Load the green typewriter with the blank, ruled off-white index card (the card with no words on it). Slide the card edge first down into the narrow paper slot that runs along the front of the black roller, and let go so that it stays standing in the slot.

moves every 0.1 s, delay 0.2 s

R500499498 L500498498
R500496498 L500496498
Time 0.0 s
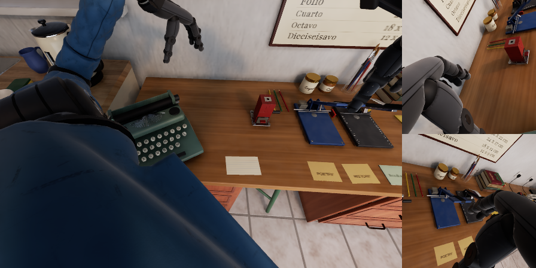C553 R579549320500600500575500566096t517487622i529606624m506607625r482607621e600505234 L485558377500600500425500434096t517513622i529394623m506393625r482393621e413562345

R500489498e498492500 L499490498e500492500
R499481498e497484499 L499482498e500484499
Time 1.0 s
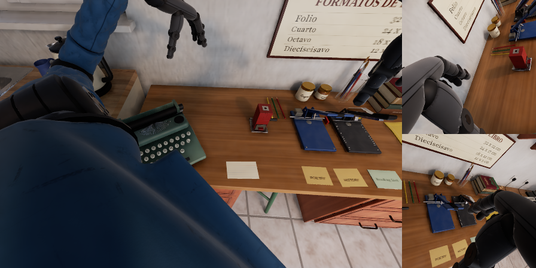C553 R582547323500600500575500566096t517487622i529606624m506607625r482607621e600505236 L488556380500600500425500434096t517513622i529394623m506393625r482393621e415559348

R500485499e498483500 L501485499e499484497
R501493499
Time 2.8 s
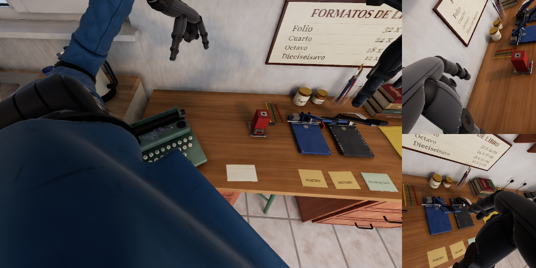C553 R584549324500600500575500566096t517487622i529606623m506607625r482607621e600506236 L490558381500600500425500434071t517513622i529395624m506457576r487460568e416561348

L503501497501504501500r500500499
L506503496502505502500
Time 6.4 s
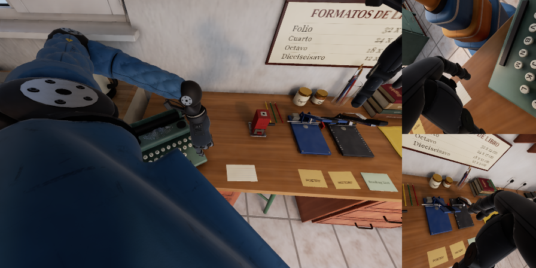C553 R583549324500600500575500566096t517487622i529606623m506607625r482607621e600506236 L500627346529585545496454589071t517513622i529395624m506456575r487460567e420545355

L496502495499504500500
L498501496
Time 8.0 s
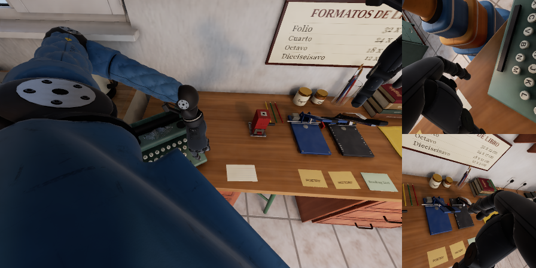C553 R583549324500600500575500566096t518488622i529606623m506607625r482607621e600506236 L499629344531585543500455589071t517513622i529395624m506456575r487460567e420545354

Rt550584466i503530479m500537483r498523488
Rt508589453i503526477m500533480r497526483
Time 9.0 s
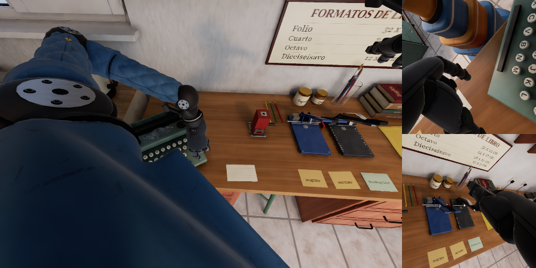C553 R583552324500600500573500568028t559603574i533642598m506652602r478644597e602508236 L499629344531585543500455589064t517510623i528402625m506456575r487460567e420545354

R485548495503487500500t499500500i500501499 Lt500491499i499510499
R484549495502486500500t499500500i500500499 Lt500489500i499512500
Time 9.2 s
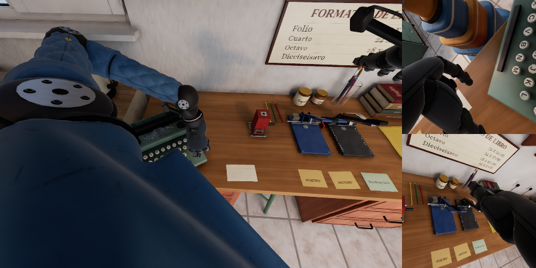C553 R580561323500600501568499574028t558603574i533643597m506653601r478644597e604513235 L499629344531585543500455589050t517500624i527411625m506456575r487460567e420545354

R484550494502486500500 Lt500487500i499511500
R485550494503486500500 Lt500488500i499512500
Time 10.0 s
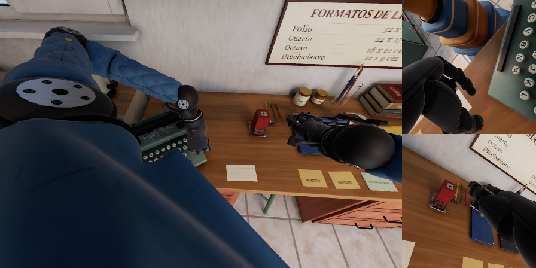C553 R566606320499600508529493595028t558603574i533642596m506653602r478644597e608540234 L499629344531585543500455589019t517479624i526430625m506456575r487460567e419545354

R486549495503484500500 Lt499500500i500494501m500500501r500500501
R486549495503483500500
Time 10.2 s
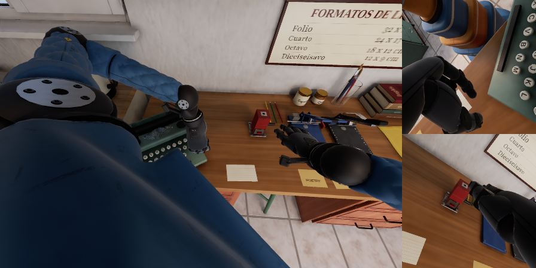C553 R562620319498599510514491599028t558603574i533642596m506653602r478644597e608547234 L499629344531585543500455589013t517476623i525436624m506457575r487459566e419545355

R487547496503482500500e492538495
R487545496503482499500e490541492
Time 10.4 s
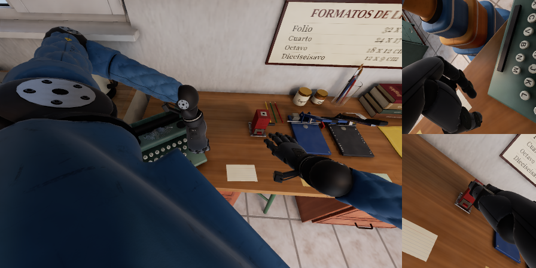C553 R560628319497599511504489599028t558603574i533642596m506653602r478644597e606554233 L499629344531585543500455589012t517474623i525435624m506457575r487460566e419545354

R489543495504483499500e488537492
R490540496504483500500e487530496
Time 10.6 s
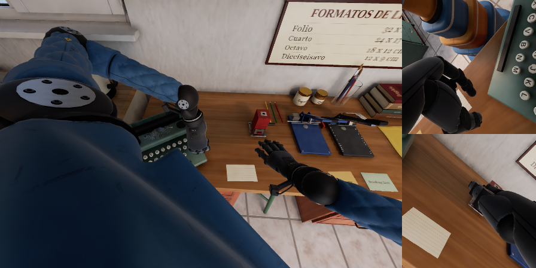C553 R557639318495599512490487599028t558603574i533642596m506653602r478644597e604563232 L499629344531585543500455589014t517475623i525432625m506456575r487460567e419545354

R492538496503482500500e486521503
R493535497503482500500e485511512
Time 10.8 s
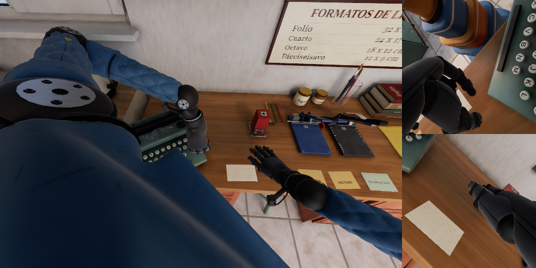C553 R554649318494599514477485596028t558603574i533642596m506653602r478644597e601570231 L499629344531585543500455589015t517475623i525432625m506456575r487460567e420545355

R494529498503484500500e485502519
R495524498502487500500
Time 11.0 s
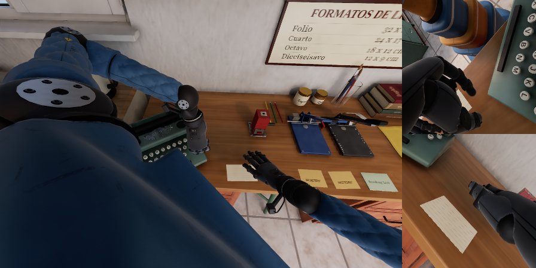C553 R553657317492599515464483592028t558603574i533642596m506653602r478644597e598572233 L499629344531585543500455589015t517475623i525432625m506456575r487460567e420545355

R498519499502492500500
R499517499501497500500
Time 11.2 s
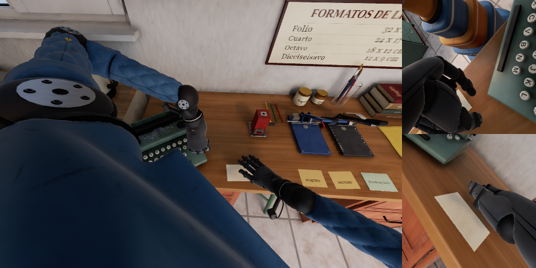C553 R551663317491598516453481586028t558603574i533642596m506653602r478644597e595572237 L499629344531585543500455589015t517475623i525432625m506456575r487460567e419545354

R499512497
hold
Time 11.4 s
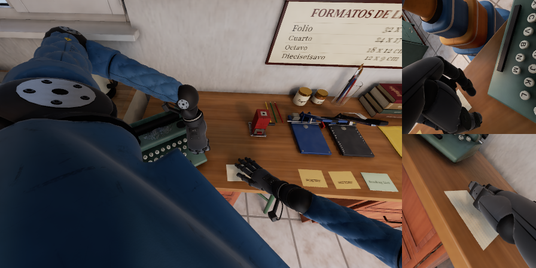C553 R551668317490598517449480584028t558603574i533642596m506653602r478644597e592574239 L499629344531585543500455589015t517475623i525432625m506456575r487460567e420545354

hold
hold
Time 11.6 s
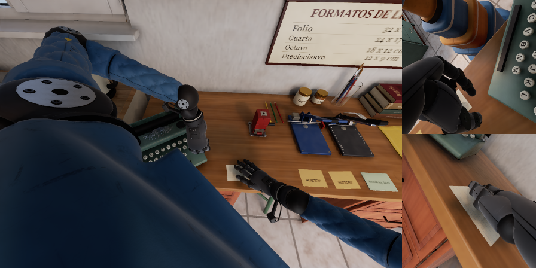C553 R551670317490598517449480584028t558603574i533642596m506653602r478644597e591574239 L499628344531585543500455589015t517475623i525432625m506456575r487460567e420545354

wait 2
R500498498
R499497498
hold
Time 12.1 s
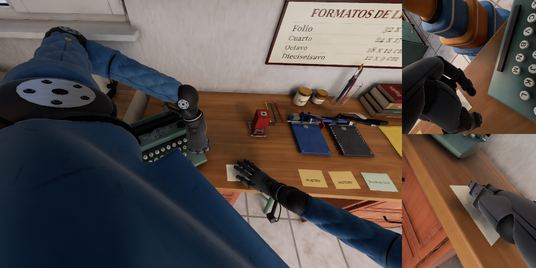C553 R551670317490598516449481584028t558603574i533642596m506653602r478644597e592574239 L499629344531585543500455589015t517475623i525432625m506456575r487460567e420545354

hold
R502502500
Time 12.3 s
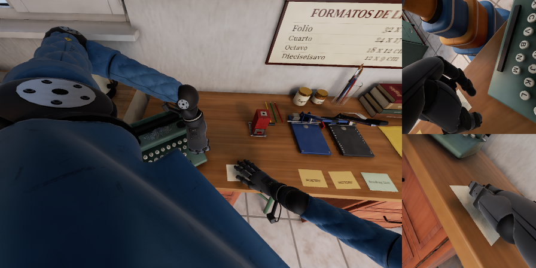C553 R550670316490598517449481584028t558603574i533642596m506653602r478644597e592574239 L499629344531585543500455589015t517475623i525432625m506456575r487460567e420545354

R504505501
R502506501
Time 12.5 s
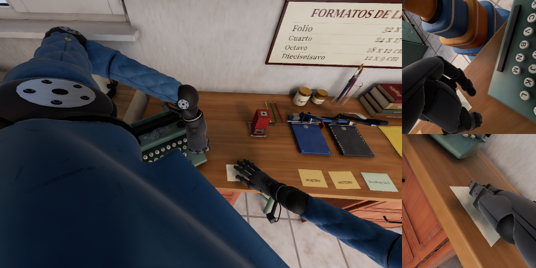C553 R551670317490598517449481584028t558603574i533642596m506653602r478644597e591574239 L499629344531585543500455589015t517475623i525432625m506456575r487460567e420545354

R501507500
R500506499
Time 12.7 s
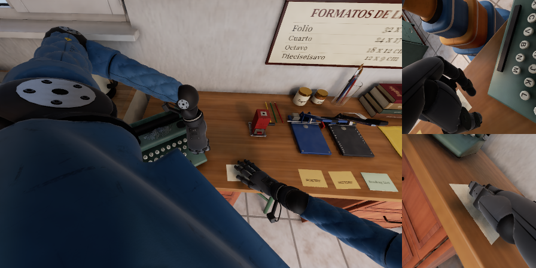C553 R552671317490598516449481584028t558603574i533642596m506653602r478644597e590575240 L499629344531585543500455589015t517475623i525432625m506456575r487460567e420545354

R500504498
R500502494
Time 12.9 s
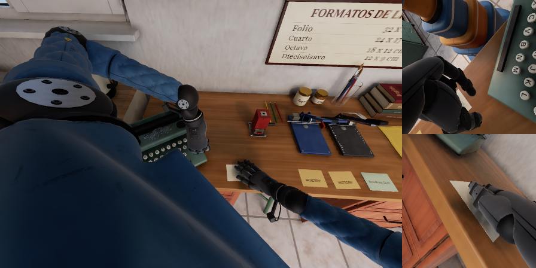C553 R552673317490598517449480584028t558603574i533642596m506653601r478644597e589576241 L499629344531585543500455589015t517475623i525432625m506456575r487460567e420545354

R499501489
R499500485i500499501m500498502
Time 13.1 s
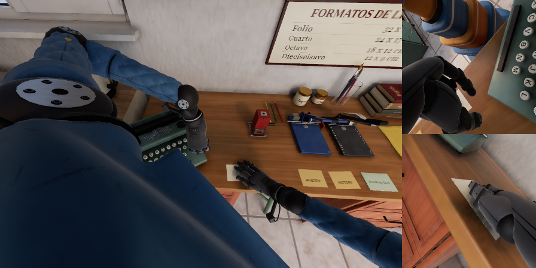C553 R552674317489598517449480584028t558603574i533643596m506654600r478644597e589577240 L499629344531585543500455589015t517475623i525432625m506456575r487460567e420545354

R499499482
R498500481m500497503
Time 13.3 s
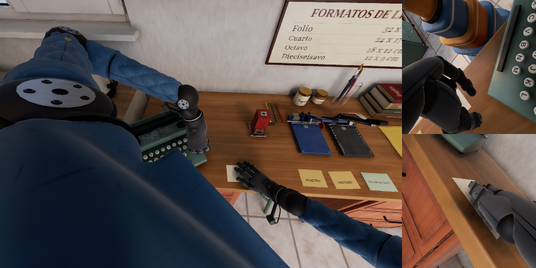C553 R551674315490598517449480584029t558603574i533643596m506655599r478644597e591578237 L499629344531585543500455589015t517475623i525432625m506456575r487460567e420545354

R499500481i500499502
R499500481m500497504
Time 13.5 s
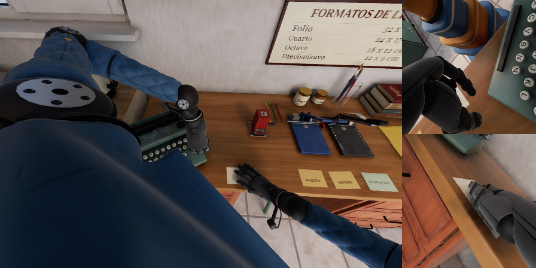C553 R551674311490598517449480584028t558603574i533642596m506654600r478644597e593579233 L499629344531585543500455589015t517475623i525432625m506456575r487460567e420545354

R499500482i500499501
R499500484i500501500m500497504
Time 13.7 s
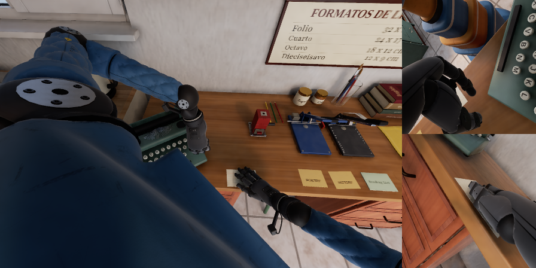C553 R551674308489598517449480584028t558603574i533642597m506654600r478644597e595580229 L499629344531585543500455589015t517475623i525432625m506456575r487460567e420545355

R499500486
Rm500496504
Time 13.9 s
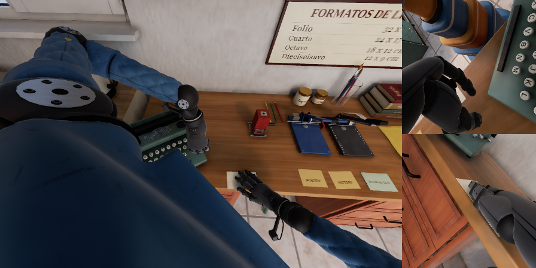C553 R551674304489598517449480584028t558603574i533642597m506654600r478644597e597581225 L499629344531585543500455589015t517475623i525432625m506456575r487460567e420545355

hold
R499500498m500496505
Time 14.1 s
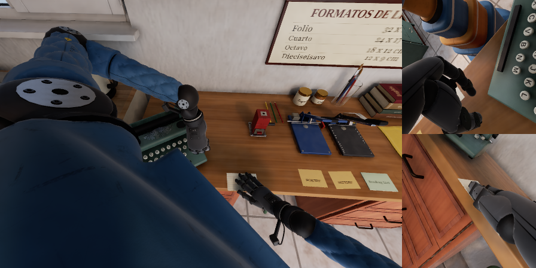C553 R551674302489598517449480584029t558603574i533643596m506654600r478644597e597582224 L499629344531585543500455589015t517475623i525432625m506456575r487460567e420545355

hold
R500499498m500496505
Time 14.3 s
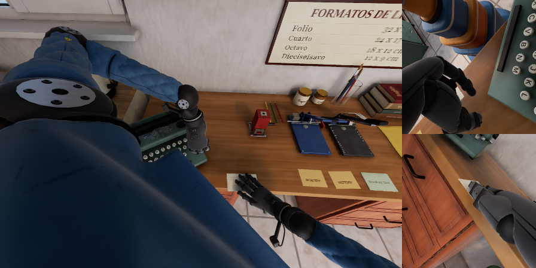C553 R551674302489598517449480584028t558603574i533643596m506654600r478644597e597582223 L499629344531585543500455589015t517475623i525432625m506456575r487460567e420545355

R500494499m500496504
R500490500m500496504
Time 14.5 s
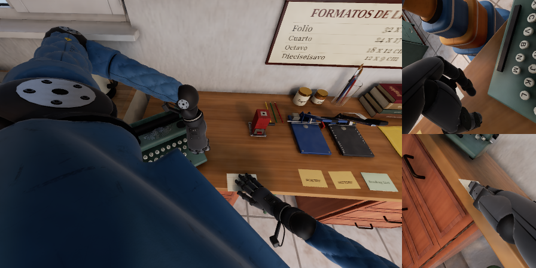C553 R551674302489598517449480584029t558603574i533643596m506654601r478644597e598582223 L499629344531585543500455589015t517475623i525432625m506456575r487460567e420545355

R500489505499501499500
R500492509m500502498
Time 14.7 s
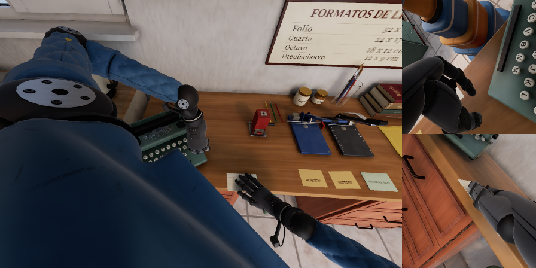C553 R551672302489598517449480584027t558603574i533643596m506651604r478644597e599581223 L499629344531585543500455589015t517475623i525432625m506456575r487460567e419545355

R499500509500501500500m500503497
R500507506
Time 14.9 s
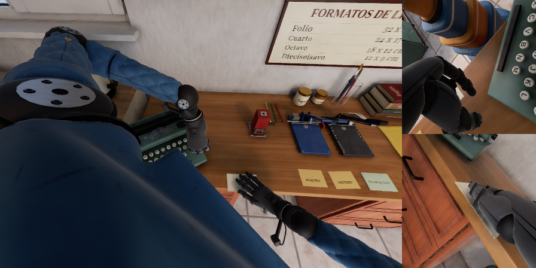C553 R551671304490598517450481584027t558603574i533643596m506650605r478644597e598579225 L499629344531585543500455589015t517475623i525432625m506456575r487460567e419545355

R499509502
R500507500
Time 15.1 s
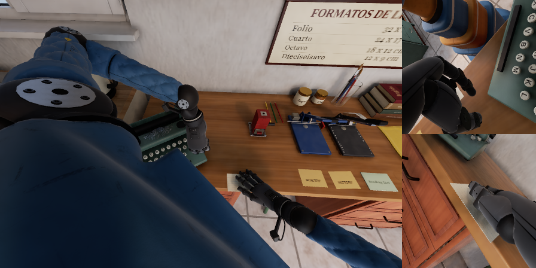C553 R551672306490598516450481585028t558603574i533643596m506652602r478644597e597580227 L499629344531585543500455589015t517475623i525432625m506456575r487460567e419545354

R500504496
R500502493i500501499m500499501
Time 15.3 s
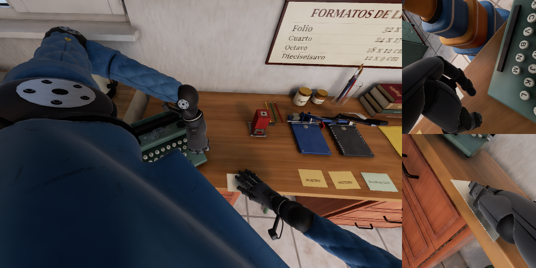C553 R551674306490598517450481584029t558603574i533643596m506654600r478644597e596581228 L499629344531585543500455589015t517475623i525432625m506456575r487460567e419545355

R499501491i500501499
R499500489i500499501
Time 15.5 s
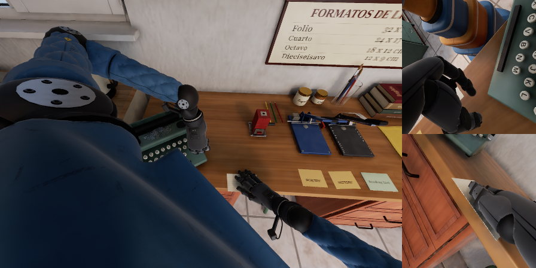C553 R551674306490598517450480584029t558603574i533643596m506655599r478644597e596582226 L499629344531585543500455589015t517475623i525432625m506456575r487460567e420545355

R500500489m500497503
R499500491m500497504
